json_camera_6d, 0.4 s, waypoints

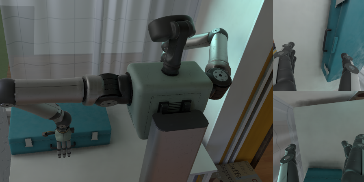R 185 -28 1836, 3 72 69, 26 67 -70, 126, tips 0 -76 145, 23 101 131, 0 74 147, -23 101 130. L -378 260 1483, -20 57 80, -22 -82 53, 126, tips 0 75 145, 23 -74 147, 0 -74 147, -23 -74 147. Base. Camera 1320, 13 -80 -59
{"right": {"position": [0.185, -0.028, 1.836], "rotation": [0.965, -0.200, 0.172, 0.263, 0.666, -0.699], "gripper": 0.126, "thumb": [0.000, -0.076, 0.145], "index": [0.023, 0.101, 0.131], "middle": [0.000, 0.074, 0.147], "ring": [-0.023, 0.101, 0.130]}, "left": {"position": [-0.378, 0.260, 1.483], "rotation": [-0.953, 0.068, -0.294, -0.221, -0.819, 0.529], "gripper": 0.126, "thumb": [0.000, 0.075, 0.145], "index": [0.023, -0.074, 0.147], "middle": [0.000, -0.074, 0.147], "ring": [-0.023, -0.074, 0.147]}, "base": [0.000, 0.000, 0.000]}

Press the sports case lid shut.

{"done": true}
